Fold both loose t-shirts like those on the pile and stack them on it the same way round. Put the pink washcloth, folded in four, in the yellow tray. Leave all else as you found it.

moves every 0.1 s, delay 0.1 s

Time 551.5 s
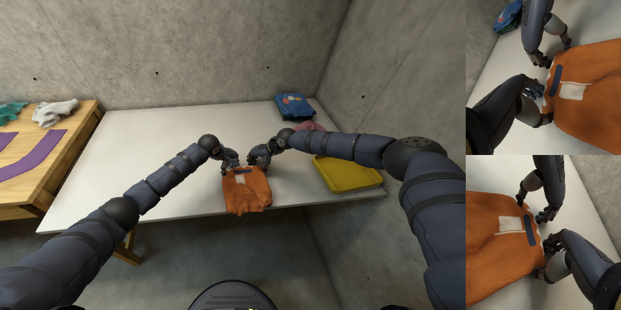C548 R527656370510599492422512561048t515515624i521578625m504578625r488579621l473582610e591569309 L495656367492599490436487424047t515484625i521422626m504422626r487421621l472419610e428607297 E500549

R502499480m500506500l500505499 L502500481t501511499m500494500l500495500
R502499483 L501500484r500497500l500497500
R501500487 L501500489t500501500
R501500491 L501500491t500498500
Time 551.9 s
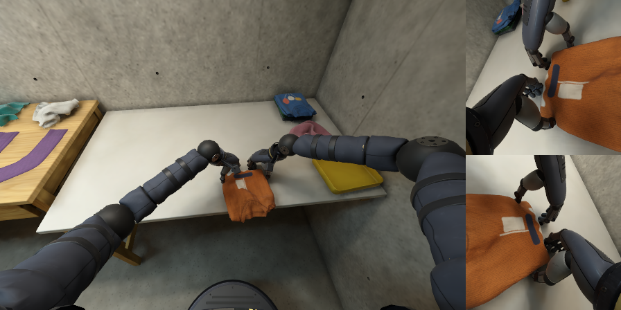C548 R528656363510599492422512561059t515510624i521584625m504584625r488584621l473586609e595567307 L496656361492599491436488424063t515494624i521416626m504416626r487415621l472413609e425610294 E500549

R501500494 L501500494
R501500496 L500500497t500498500
R501498499 L499498500
R502496502 L498495502
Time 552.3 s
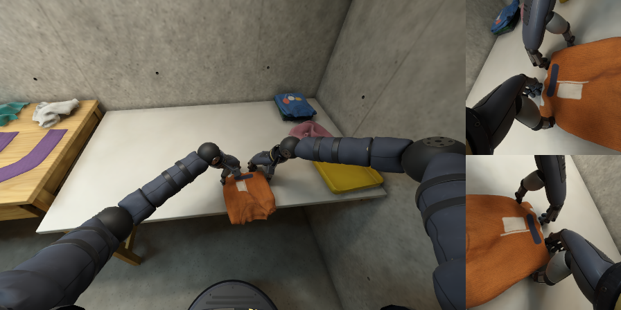C548 R528655361510599492422512561059t515510624i521584625m504584625r488584621l473586609e596566306 L496656359492599490436487424060t515491624i521416626m504416626r487415622l472413609e424610293 E500549

R502491503 L497491502
R501486502e503490500 L497486501
R501481501e504487500 L498481501
R501479500e505487499 L498479501
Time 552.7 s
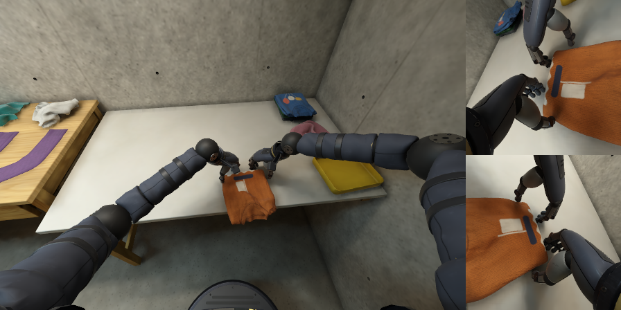C548 R529650362510599492422512561059t515510624i521584625m504584625r488584621l473586609e598563306 L495650360492599491436488424060t515491624i521416626m504416626r487415622l472413609e423609294 E500549

R501481500 L498481500
R500484500 L498484500
R500488500 L498488499
R500491500501501501500 L497492499501500499500
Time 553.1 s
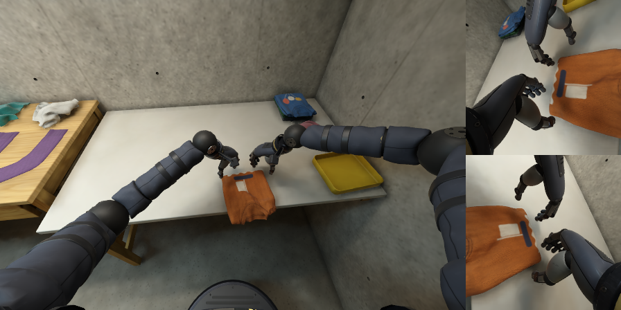C548 R529643362510599492422512561059t515510624i521584625m504584625r488584621l473586609e599559306 L494643360492599491436488424060t515491624i521416626m504416626r487415622l472413609e422607296 E500549

R500494499501502502500 L497494498
R501495498502503502500 L497494497502500498500
R501495497502504502500 L497494496503500498500
R501495496503505503500 L497495495503500497500
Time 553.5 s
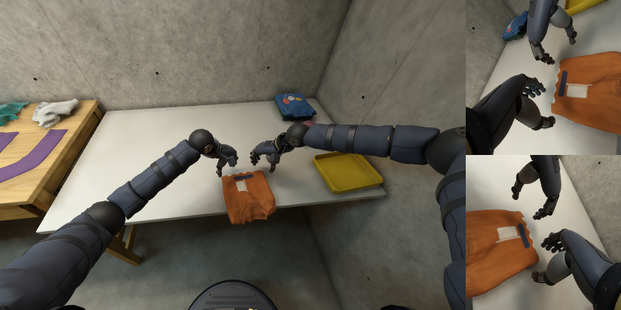C548 R529641362506600495424508565059t515510624i521584625m504584625r488584621l473586609e602558304 L492640359494600494436492424060t515491624i521416626m504416626r487415622l472413609e419607294 E500549

R500494495504506504500 L497496495504500496500
R501495495504507505500 L497496494505500496500
R501496494505507505500 L497496493506499496500
R502497494505508505500 L497496493506499495500
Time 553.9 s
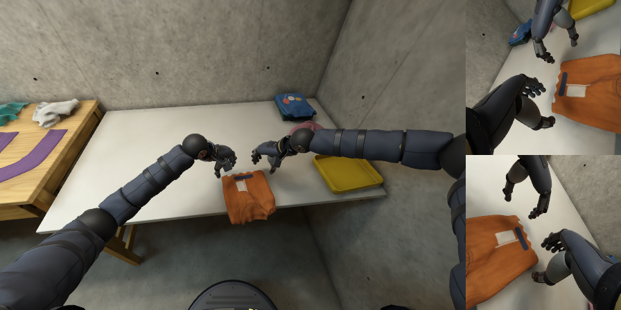C548 R529638360500600501431499572059t515510624i521584625m504584625r488584621l473586609e607559300 L491639357500600501436501423060t515491624i521416626m504416626r487415622l472413609e414610290 E500549

R502498493506509506500 L497497491506500495500
R502498492507510506500 L496498491507500495500
R502498491508511506500 L497498490507500494500
R501498491509511506500 L496498490508500493500
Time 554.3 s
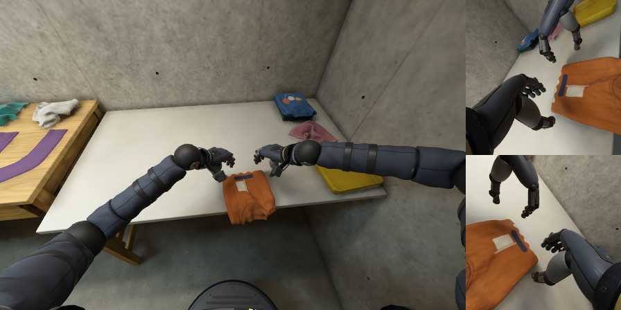C548 R529637357492599512442486581059t515510624i521584625m504584625r488584621l473586609e613566293 L490637353509599511437514424060t515491624i521416626m504416626r487415622l472413609e409613283 E500549

R501499490509512506500 L496499490509499493500
R501499490510512506500 L496499489509499493500
R501500490511513505500 L496500488509500492500
R502500490511513505500 L497500488509500492500
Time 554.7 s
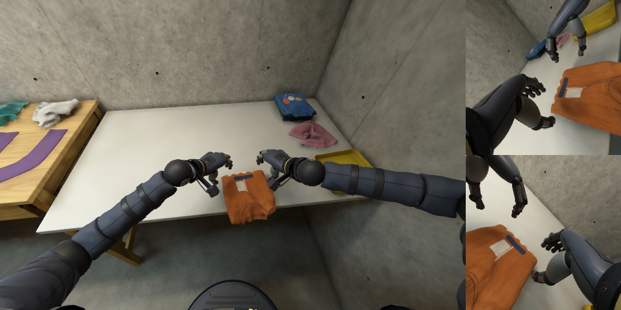C548 R530637353487595528460469586059t515510624i521584625m504584625r488584621l473586609e616578284 L489637349520595524440531426060t515491624i521416626m504416626r487415622l472413609e403616272 E500549

R501500494507508503500 L498501493506500495500
R500500498503502501500 L499500498
hold
hold
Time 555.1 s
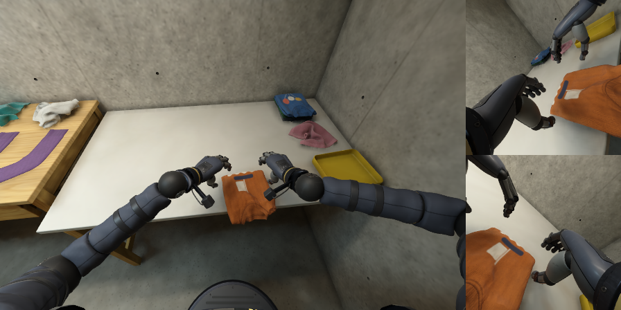C548 R530637352486593535467462587059t515510624i521584625m504584625r488584621l473586609e617583281 L489637347524593529442538428060t515491624i521416626m504416626r487415622l472413610e401617267 E500549

hold
hold
R500499499 L501499499
R500500499 L501499499
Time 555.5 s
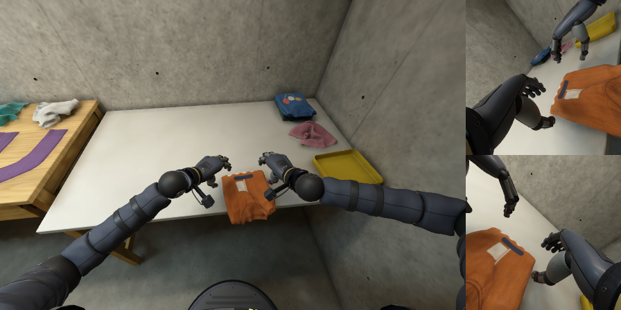C548 R530637352486593535467463586059t515510624i521584625m504584625r488584621l473586609e617583281 L489637347524593529442538428060t515491624i521416626m504416626r487415622l472413609e401617267 E500549

hold
hold
hold
B496500498
B485500494
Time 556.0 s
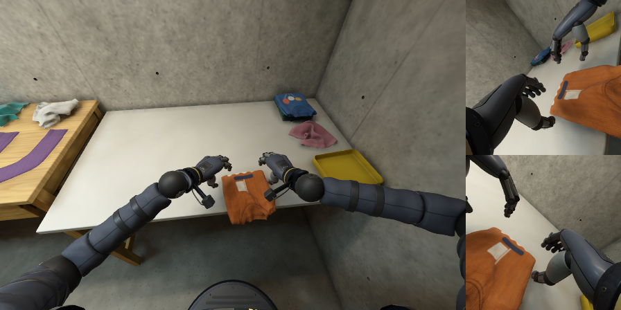C548 R530637351486593535467463587059t515510624i521584625m504584625r488584621l473586609e617583280 L489637347524593529442538428060t515491624i521416626m504416626r487415622l472413610e401617267 E500549

B470500489
B457501485
B447501481
B443501481
